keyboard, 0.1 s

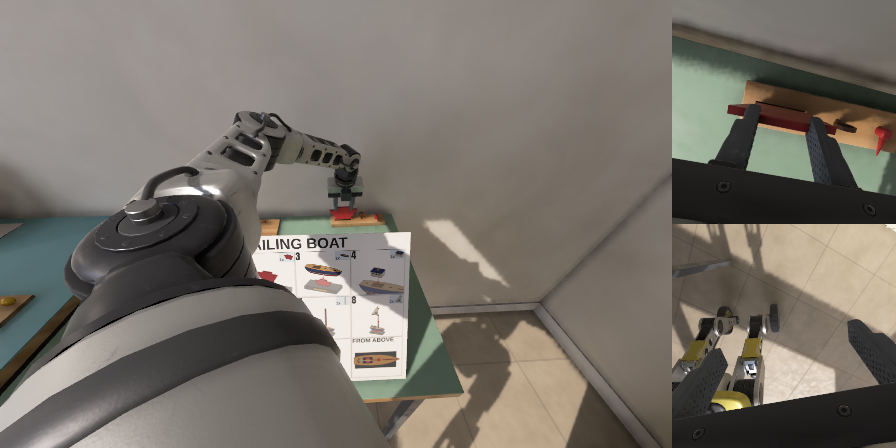R 397 180 -151, 0 100 0, 68 0 -73, 110. L 27 455 658, -2 97 26, 100 0 8, 43. Base. Head 57 39. Camera 1351, 0 63 78, 100 0 0

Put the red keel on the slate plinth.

L> a3 r15 s8 q1 x10
